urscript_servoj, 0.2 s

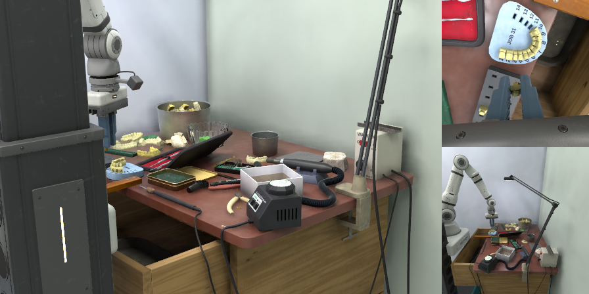R joints 58 16 136 1 29 -88, 249 -302 77, 1 0 -100, -49 87 0, 12. Torso joints 421. Base. Camera -1098 339 469, 78 -56 -27, -58 -81 -2
servoj([1.0171, 0.2726, 2.3656, 0.0163, 0.5029, -1.5416])
rq_move(228)
set_torso([0.421])
set_base([0.000, 0.000, 0.0000])

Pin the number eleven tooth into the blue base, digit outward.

servoj([1.0955, 0.2657, 2.3788, 0.0003, 0.4952, -1.9375])
rq_move(254)
